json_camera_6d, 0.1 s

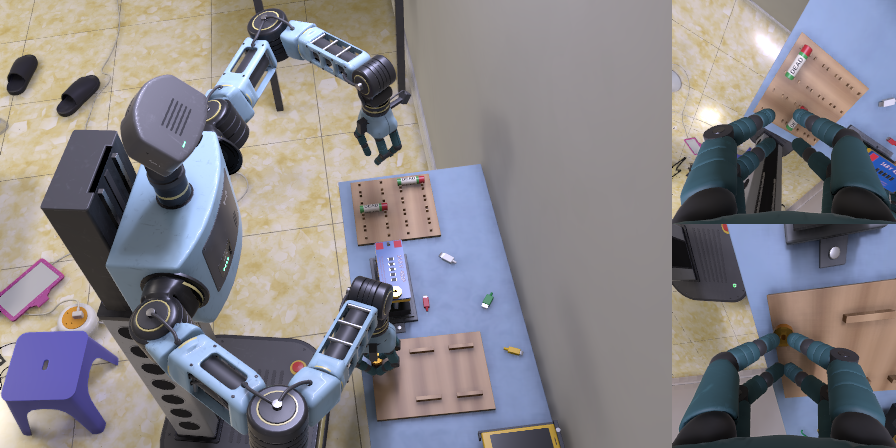R 81 276 1512, 9 66 75, 99 -2 -10, 7, tips 18 -12 130, 19 11 130, -19 6 128, -19 -6 128. L 96 -162 1693, 9 60 79, 61 59 -52, 17, tips 19 17 131, 19 -17 131, -19 -17 130, -19 17 131. Base. Camera 1411, -9 -60 -80
{"right": {"position": [0.081, 0.276, 1.512], "rotation": [0.049, -0.752, 0.658, 0.995, -0.022, -0.099], "gripper": 0.007, "thumb": [0.018, -0.012, 0.130], "index": [0.019, 0.011, 0.130], "middle": [-0.019, 0.006, 0.128], "ring": [-0.019, -0.006, 0.128]}, "left": {"position": [0.096, -0.162, 1.693], "rotation": [0.785, -0.533, 0.316, 0.612, 0.593, -0.523], "gripper": 0.017, "thumb": [0.019, 0.017, 0.131], "index": [0.019, -0.017, 0.131], "middle": [-0.019, -0.017, 0.130], "ring": [-0.019, 0.017, 0.131]}, "base": [0.000, 0.000, 0.000]}

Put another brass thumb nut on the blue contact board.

{"right": {"position": [0.080, 0.264, 1.501], "rotation": [0.006, -0.744, 0.668, 0.996, -0.055, -0.071], "gripper": 0.000, "thumb": [0.018, -0.005, 0.127], "index": [0.019, -0.001, 0.125], "middle": [-0.019, -0.002, 0.125], "ring": [-0.019, 0.002, 0.125]}, "left": {"position": [0.096, -0.162, 1.693], "rotation": [0.785, -0.533, 0.316, 0.612, 0.593, -0.522], "gripper": 0.017, "thumb": [0.019, 0.017, 0.131], "index": [0.019, -0.017, 0.131], "middle": [-0.019, -0.017, 0.130], "ring": [-0.019, 0.016, 0.130]}, "base": [0.000, 0.000, 0.000]}
